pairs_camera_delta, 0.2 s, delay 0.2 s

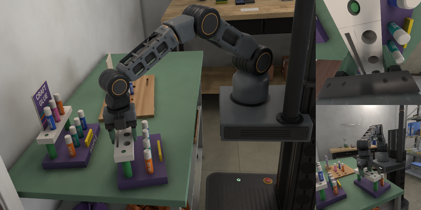R -107 100 986, 10 86 49, 99 -13 2, 56. Base. Camera 678, -10 -86 -49

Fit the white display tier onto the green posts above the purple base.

position x=+0 y=+0 z=+0 grip=+10 | base forward=+0 left=+0 turn_left=+0.0
